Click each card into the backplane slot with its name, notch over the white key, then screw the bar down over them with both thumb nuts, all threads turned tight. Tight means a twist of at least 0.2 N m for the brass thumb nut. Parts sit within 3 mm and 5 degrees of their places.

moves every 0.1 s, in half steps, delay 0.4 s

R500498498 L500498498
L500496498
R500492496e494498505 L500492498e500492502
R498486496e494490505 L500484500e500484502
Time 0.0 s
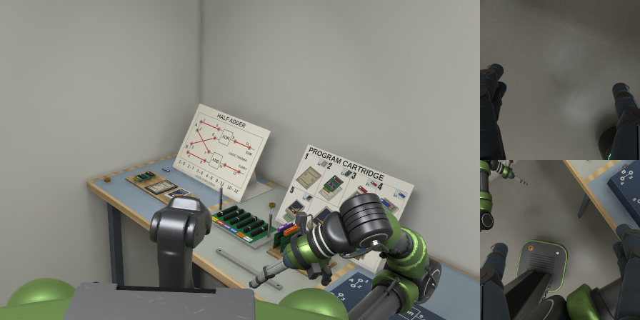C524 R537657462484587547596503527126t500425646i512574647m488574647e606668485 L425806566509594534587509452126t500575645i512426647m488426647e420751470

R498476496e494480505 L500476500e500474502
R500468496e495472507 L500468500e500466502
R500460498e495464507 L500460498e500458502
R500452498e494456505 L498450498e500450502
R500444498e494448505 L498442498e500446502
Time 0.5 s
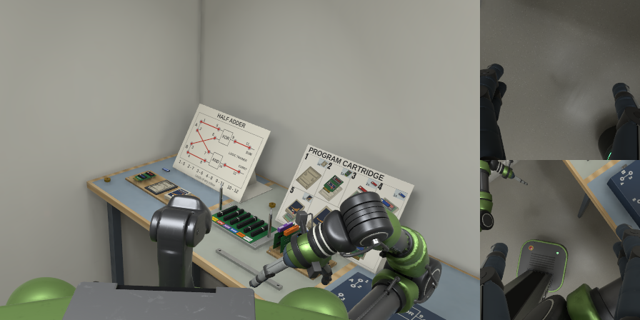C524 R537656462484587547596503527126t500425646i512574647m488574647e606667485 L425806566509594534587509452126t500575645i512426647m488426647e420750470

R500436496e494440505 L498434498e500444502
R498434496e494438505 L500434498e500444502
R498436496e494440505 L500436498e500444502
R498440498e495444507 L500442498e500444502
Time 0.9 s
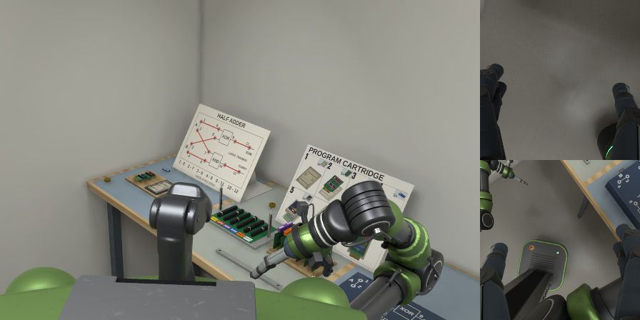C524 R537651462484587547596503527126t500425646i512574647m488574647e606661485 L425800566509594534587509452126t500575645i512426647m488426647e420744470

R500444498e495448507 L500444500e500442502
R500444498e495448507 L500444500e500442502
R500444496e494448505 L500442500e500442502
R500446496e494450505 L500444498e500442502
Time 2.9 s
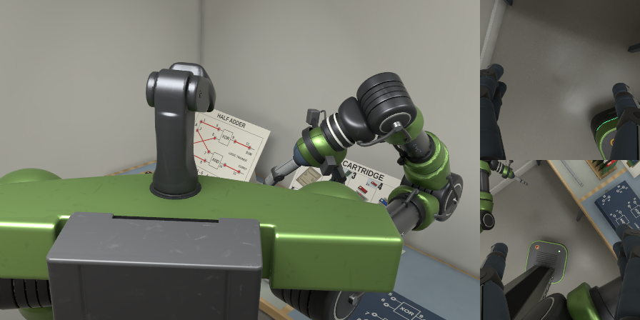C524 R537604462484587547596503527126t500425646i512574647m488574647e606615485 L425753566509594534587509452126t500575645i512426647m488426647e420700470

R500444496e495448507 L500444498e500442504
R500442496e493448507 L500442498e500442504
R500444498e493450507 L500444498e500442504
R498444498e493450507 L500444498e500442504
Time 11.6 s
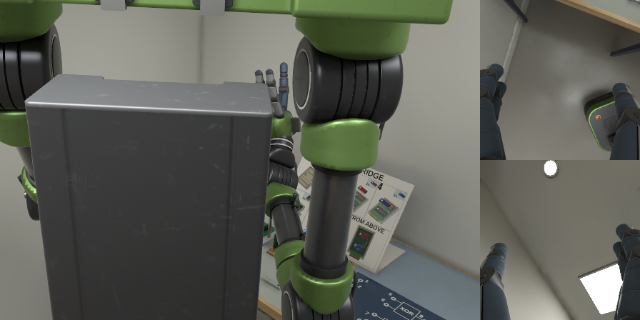C524 R523574525482404523468483407126t500425646i512574647m488574647e541637414 L425675566509594534587509452126t500575645i512426647m488426647e420620470

R502632496408458580500
R514590515418472583500
R521568524424484580500
R525560526428494578500
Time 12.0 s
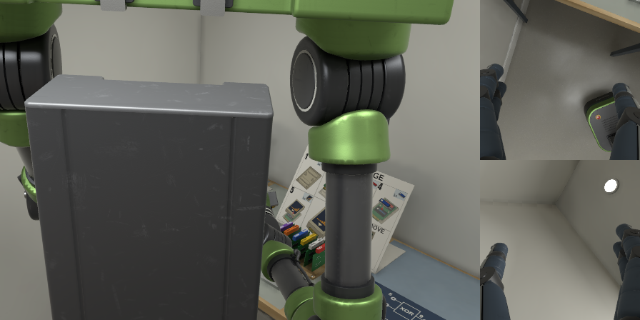C524 R512624522478435573508424435126t500425646i512574647m488574647e549632388 L425675566509594534587509452126t500575645i512426647m488426647e420619470

R524554522431500574500
R524554516433504569500
R521554508432506563500
R518556498434508559500
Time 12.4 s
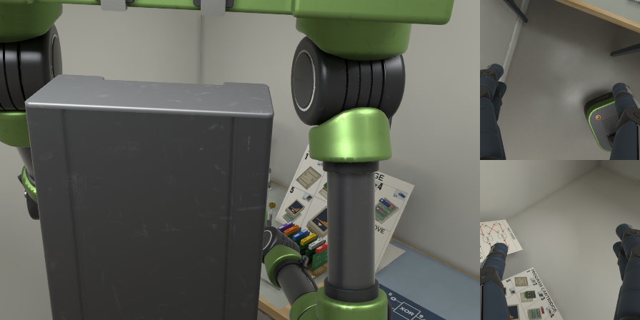C524 R514637525489461591547417470126t500425646i512574647m488574647e549631385 L425675566509594534587509452126t500575645i512426647m488426647e420619471

R515554490433510555500
R514554480435512549500
R513550474436514545500
R511548467440516540500
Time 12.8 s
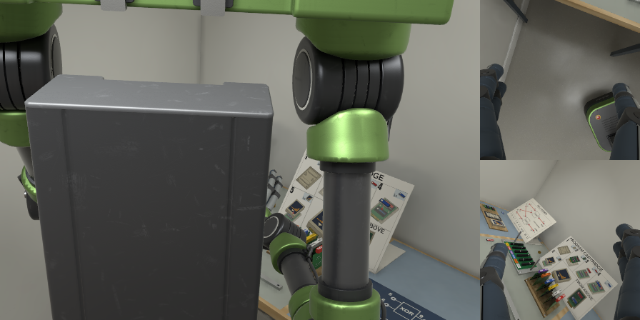C524 R518646528499495600576435498126t500425646i512574647m488574647e546632386 L425675566509594534587509452126t500575645i512426647m488426647e420619470

R510542463443516536500
R510538459445516532500
R510534457447516528500
R509530455450516525500
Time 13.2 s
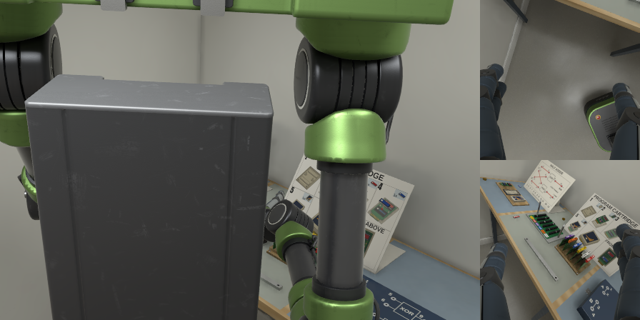C524 R520656525502531595591460511126t500425646i512574647m488574647e544632388 L425675566509594534587509452126t500575645i512426647m488426647e420619470

R507526453454516521500
R507520455458514519500
R508516457461514516500
R508514459465512514500
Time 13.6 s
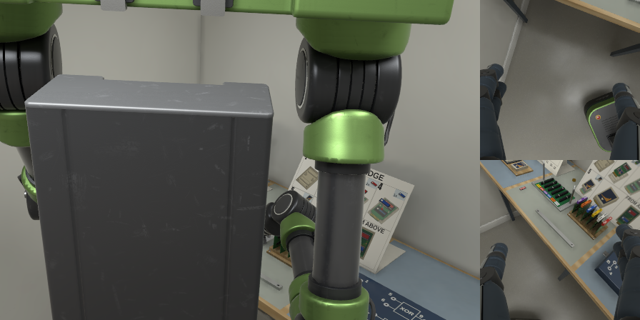C524 R521663519502559581597480512126t500425646i512574647m488574647e542633389 L425675566509594534587509452126t500575645i512426647m488426647e420619470

R506510463471512511500
R505508467475510509500
R503504474479508506500
R504504477483506506500
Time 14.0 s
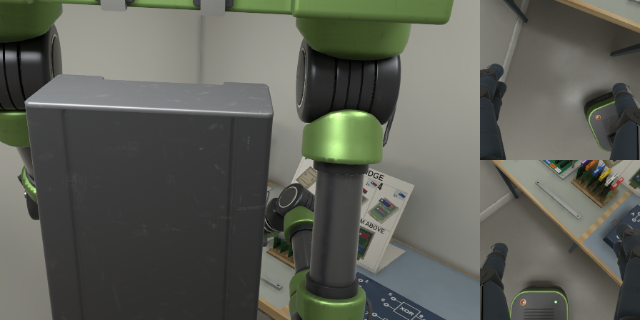C524 R522667512501576565599493507126t500425646i512574647m488574647e541633390 L425675566509594534587509452126t500575645i512426647m488426647e420619470

R502502484488504503500
R503502488
R501500492496502500500
hold
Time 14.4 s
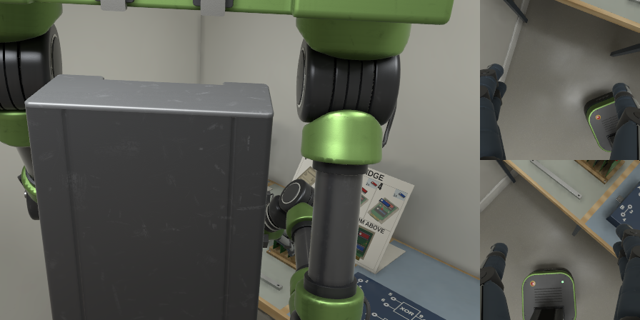C524 R523669506500584554600499503126t500425646i512574647m488574647e541633391 L425675566509594534587509452126t500575645i512426647m488426647e420619470

hold
hold
hold
hold
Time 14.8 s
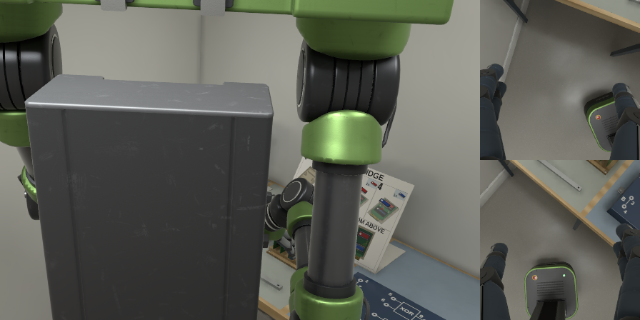C524 R523669505500587550600500501126t500425646i512574647m488574647e540633391 L425675566509594534587509452126t500575645i512426647m488426647e420619470

hold
R502498496
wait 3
Rt500501500i500499500m500499500 Lt500499500i500501500m500501500
Rt500509500i500491500m500491500 Lt500491500i500509500m500509500
Rt500512500i500488500m500488500 Lt500488500i500512500m500512500
Rt500511500i500489500m500489500 Lt500489500i500511500m500511500
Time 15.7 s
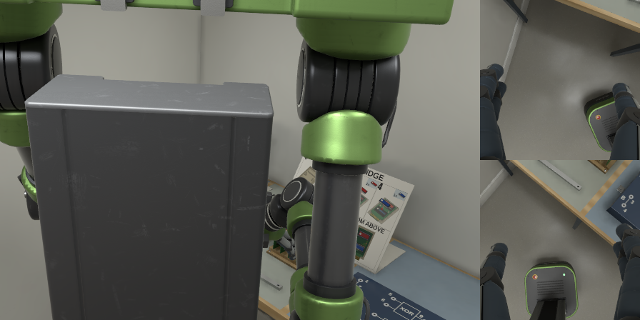C524 R523669504500587550600500501126t500425646i512574647m488574647e540633391 L425675566509594534587509452126t500575645i512426647m488426647e420619470

Rt500511499i500490499m500490499 Lt500489500i500511500m500511500
Rt500511500i500489500m500489500 Lt500489500i500511500m500511500
Rt500511500i500489500m500489500 Lt500489500i500511500m500511500
Rt500512500i500488500m500488500 Lt500489500i500511500m500511500
Rt500511500i500489500m500489500 Lt500489500i500511500m500511500
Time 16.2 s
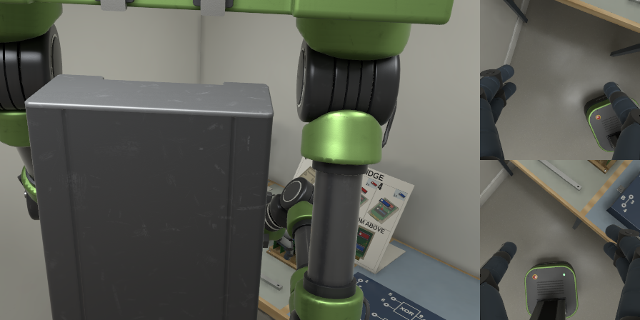C524 R523669504500587550600500501106t500438646i512561647m488561647e540633391 L425675566509594534587509452106t500562646i512439647m488439647e420619470

Rt500511500i500489500m500489500 Lt500489500i500511500m500511500
Rt500512500i500488500m500488500 Lt500489500i500511500m500511500
Rt500512500i500488500m500488500 Lt500489500i500512500m500512500
Rt500512500i500488500m500488500 Lt500488500i500512500m500512500
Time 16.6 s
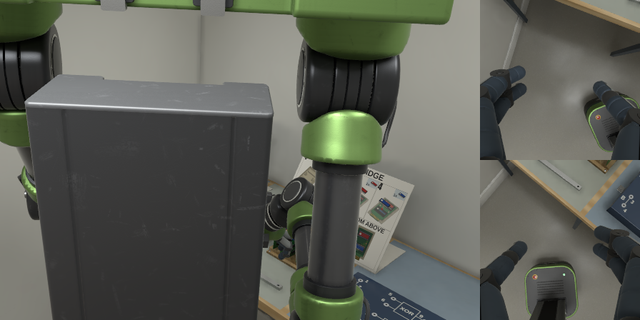C524 R523669504500587550600500501077t500452646i512546647m488546647e540633391 L425675566509594534587509452079t500548646i512453647m488453647e420619470

Rt500513500i500488500m500488500 Lt500494499i500505499m500505499
Rt500513500i500487500m500487500 Lt500481495i500514497m500514497
Rt500502499i500498499m500498499 Lt500494498i500505499m500505499
Rt500512496i500490497m500490497 Lt500485495i500513497m500513497
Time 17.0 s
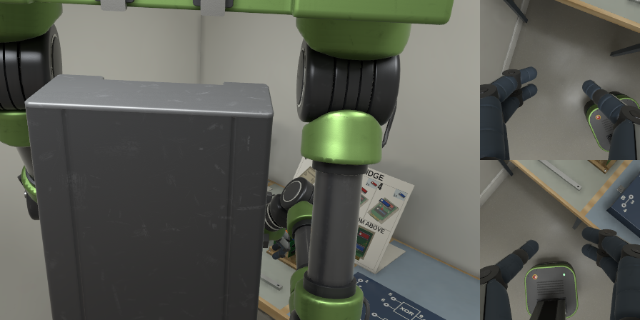C524 R523669504500587550600500501049t500467646i512533647m488533647e540633391 L425675566509594534587509452051t500535646i512466647m488466647e420619470

Rt500504500i500495500m500495500 Lt500507502i500497501m500497501
Rt500509497i500493498m500493498 Lt500508503
Rt500519491i500484494m500484494
Rt500503500i500498500m500498500 Li500497501m500497501
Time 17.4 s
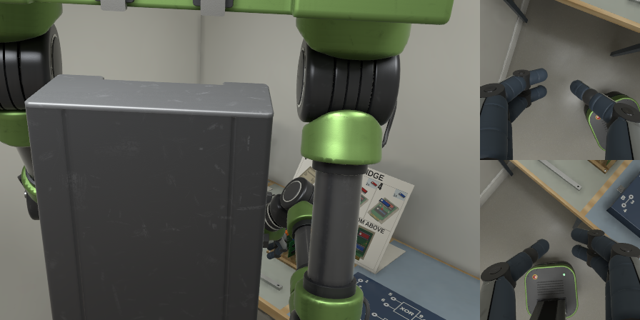C524 R523669504500587550600500501027t500478645i512522646m488522646e540633391 L425675566509594534587509452027t500521643i512477645m488477645e420619470

Rt500507498i500494499m500494499 L501496490500494498500
Rt500488506i500508504m500508504 L502492478499486494500
L502488458501468486500
L503482433500450478500
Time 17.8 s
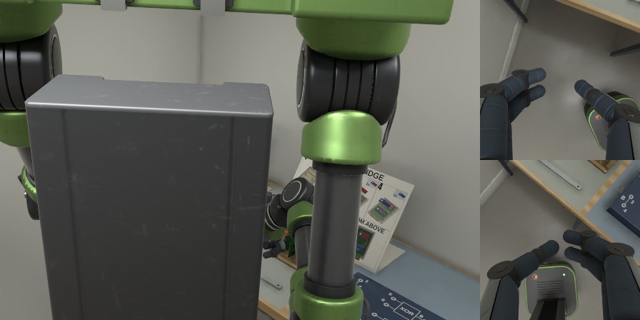C524 R523669504500587550600500501000t500494640i512509643m488509643e540633391 L425675566509594534587509452035t500527645i512475646m488475646e420619470

L503476409499432468500
L506470387498416458500
L507466373497404452500
L508464364495398448500
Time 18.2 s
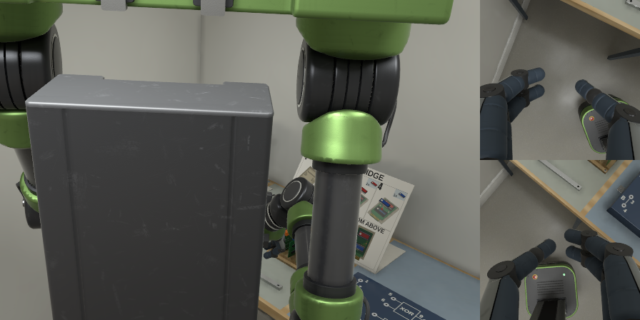C524 R523669505500587550600500501013t500485645i512515646m488515646e540633391 L425674563510593535592505461037t500528646i512474647m488474647e421622467

L509462360494396444500
L510462362492398445500
L509464370492404447500
L508468385493414450500
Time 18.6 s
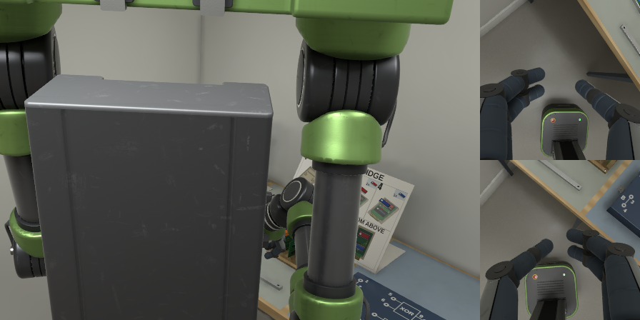C524 R523669504500587550600500501016t500483646i512516647m488516647e540633391 L426670546513591539598484506037t500528646i512474647m488474647e423633444

L506474407494432458500
L503482431497450470500
L502488458498468482500
L500494478499482490500
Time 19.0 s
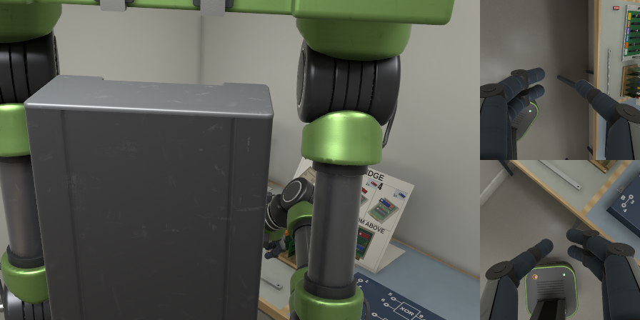C524 R523669504500587550600500501016t500483646i512516647m488516647e540633391 L427664524517589543572459556037t500528646i512474647m488474647e431637413

hold
hold
hold
hold
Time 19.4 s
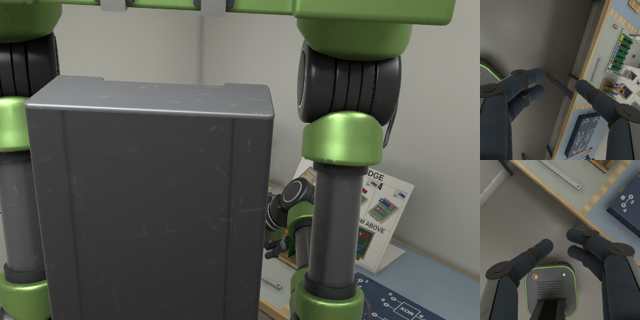C524 R524669504500587550600500501016t500483646i512516647m488516647e540633391 L428661514519587546546451574037t500528646i512474647m488474647e438635395

hold
hold
L502498496
hold
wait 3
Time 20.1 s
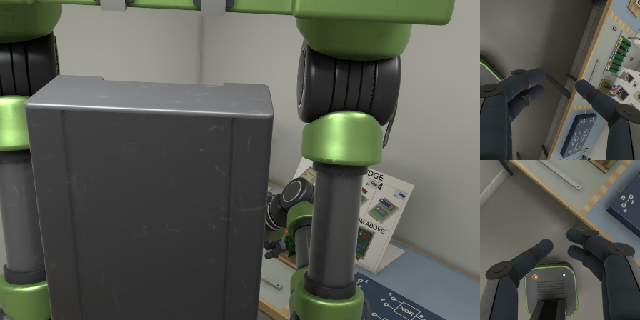C524 R523669504500587550600500501016t500483646i512516647m488516647e540633391 L428661513519586546544450575037t500528646i512474647m488474647e438634394

B501501499
B505504496
B509509492
B514514487
B519519483
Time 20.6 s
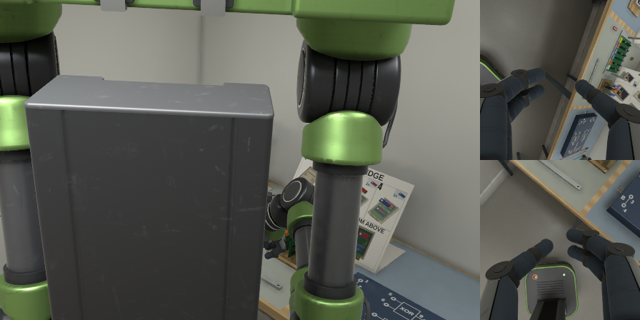C524 R523669504500587550600500501016t500483646i512516647m488516647e540633391 L428661513519586546544450575037t500528646i512474647m488474647e438634393

B524523480
B528526476
B532530472
B535533469
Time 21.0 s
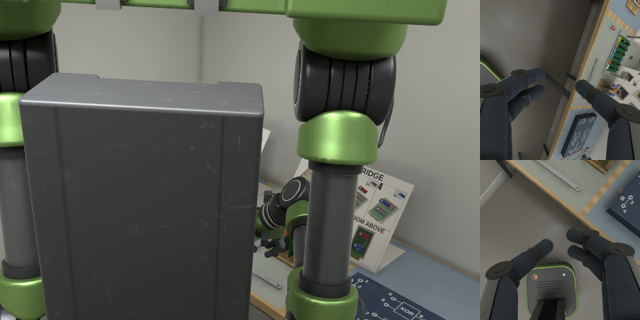C524 R523669506501587550600500498016t500483646i512516647m488516647e537633394 L428661517520586546546450574037t500528646i512474647m488474647e435634398

B538536466
B542539463
B545542461
B548544459
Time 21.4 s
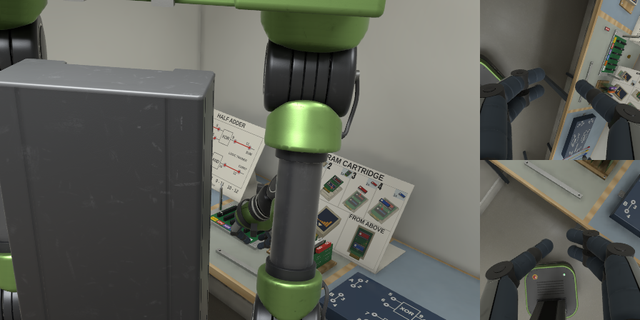C524 R519669516505587550600500491016t500483646i512516647m488516647e525633402 L425661533523586545551450570037t500528646i512474647m488474647e424634414

B550546457
B552547456
B552548455
B553549454
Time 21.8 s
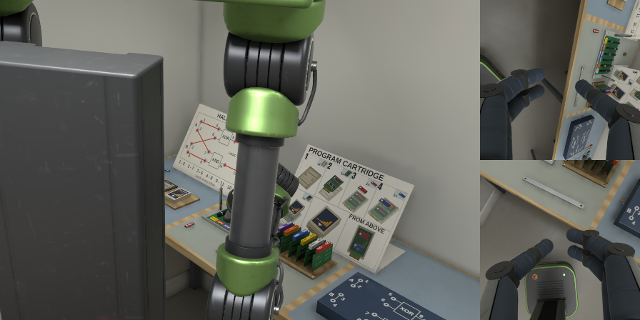C524 R515669529510587549598500480016t500483646i512516647m488516647e509633416 L424661557528586542558450564037t500528646i512474647m488474647e409634439

B554549453
B554549454
B553548454
B552547455
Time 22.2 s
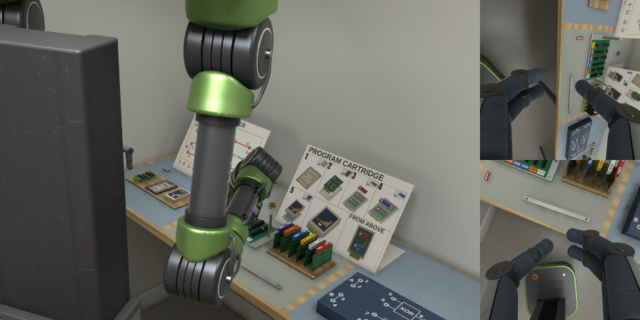C524 R512669547517587547595500467016t500483646i512516647m488516647e491633435 L425661587534586537566450556037t500528646i512474647m488474647e395634471

B551546456
B548545458
B546543460
B543540462
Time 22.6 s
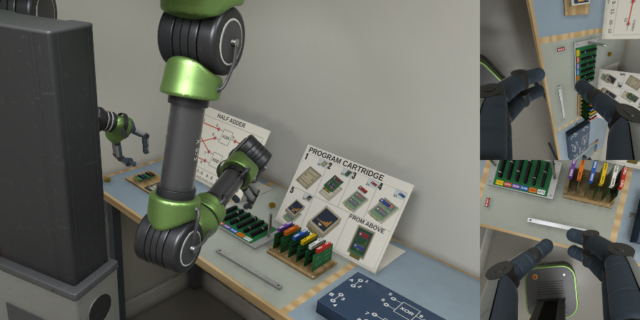C524 R512669566523587544589500454016t500483646i512516647m488516647e475633458 L432661618539586532573450546037t500528646i512474647m488474647e386634507

B541538465
B537535468
B534531471
B529528474
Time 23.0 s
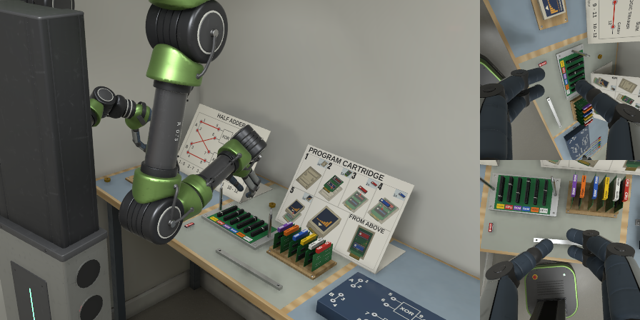C524 R514669583529587541582500443016t500483646i512516647m488516647e464633480 L441661645542587527579450536037t500528646i512474647m488474647e381634541

B525524478
B521520481
B517516485
B511512490
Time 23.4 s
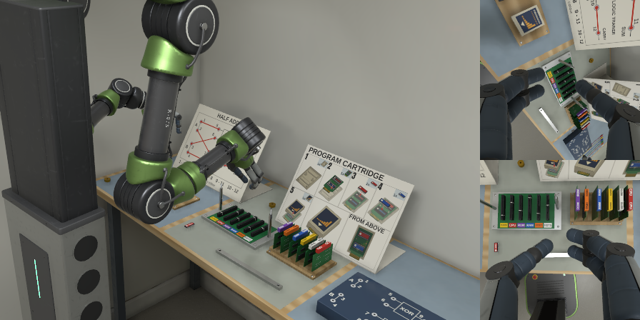C524 R517669596533587538576500435016t500483646i512516647m488516647e457633499 L451661665545587522582450528037t500528646i512474647m488474647e381634567

B507507494
hold
hold
R502500496 L500498496502502502500
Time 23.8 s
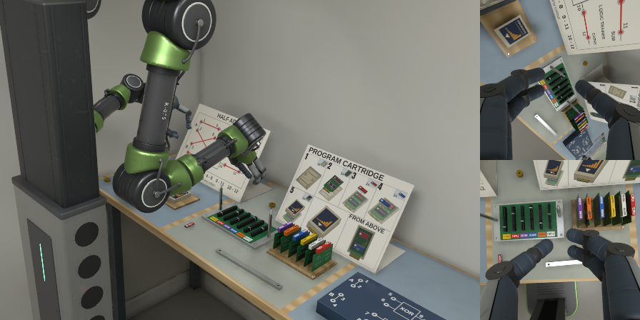C524 R520669603535587536572500431016t500483646i512516647m488516647e453633510 L458661676546586520584450523037t500528646i512474647m488474647e382634582

R510508495 L494500503511506507500
R520518498500500502500 L487506511522516514500
R540536496500500504500 L478512522539534526500
R558552494499500506500 L469516529554554539500
